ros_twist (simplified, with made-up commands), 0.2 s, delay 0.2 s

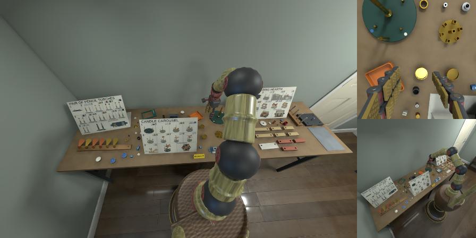R 552 -317 171, 0 0 -100, -98 21 0, 60. Base. Camera 47 161 938, 57 -22 -79, -36 -93 0

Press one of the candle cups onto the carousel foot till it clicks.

twist: {linear: {x: 0.001, y: 0.007, z: -0.125}, angular: {x: -0.01, y: 0.01, z: 0.02}}
gripper: {position: 0.060}
cmd_vel: {linear: {x: 0.000, y: 0.000}, angular: {z: 0.00}}
